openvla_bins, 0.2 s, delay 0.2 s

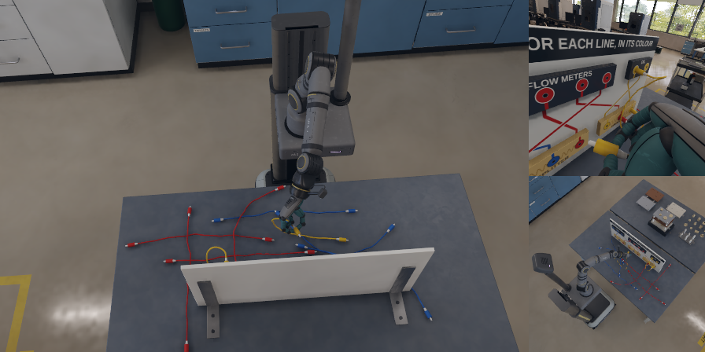R 94 172 1501, 27 86 43, -91 37 -19, 4, tips 14 26 91, 16 46 92, 6 38 52. Base. Camera 1574, -3 -54 -84

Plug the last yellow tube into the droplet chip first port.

106 154 143 127 139 147 0 128 128 128 128 128 128 128 128 128 128 128 128
